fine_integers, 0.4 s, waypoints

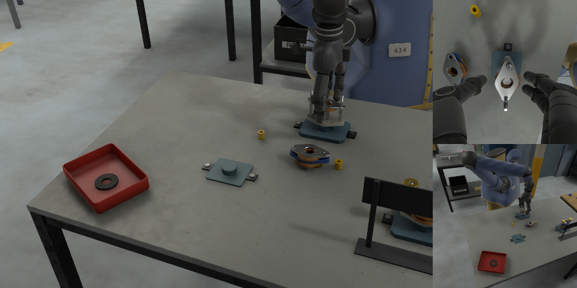R 470 -411 86, 0 1 -100, -81 58 1, 74, tips 0 -49 177, 15 47 178, -15 48 178. Base. Camera 1473 -818 773, -80 10 -59, 19 98 -8
46952,-41054,8619,-14342,27910,165,7386,0,-4851,17700,1517,4748,17785,-1517,4822,17814,0,0,0

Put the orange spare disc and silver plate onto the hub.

46742,-40842,8385,-13477,28367,-1929,6906,0,-4731,17580,1517,4541,17685,-1517,4519,17714,3,2,-3
